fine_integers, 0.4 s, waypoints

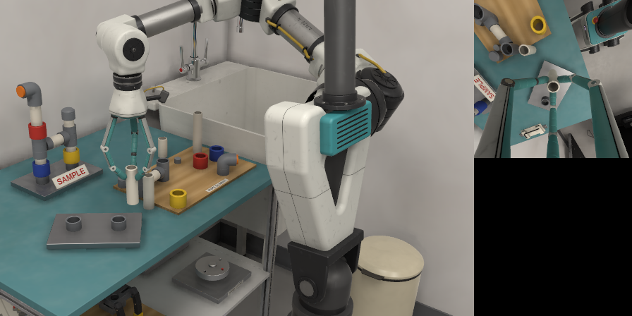R 470 89 141, -1 -1 -100, -64 77 0, 20, tips 0 -16 198, 14 9 199, -15 8 199. Base. Camera -472 880 759, 57 -70 -43, -76 -65 5
46964,8922,14122,10680,-29423,53,2015,0,-1619,19816,1394,875,19885,-1454,837,19877,0,0,0

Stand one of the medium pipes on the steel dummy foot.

47391,12806,12215,10716,-29501,-46,569,0,83,19206,-906,-491,18887,785,-553,18881,-3,-77,1
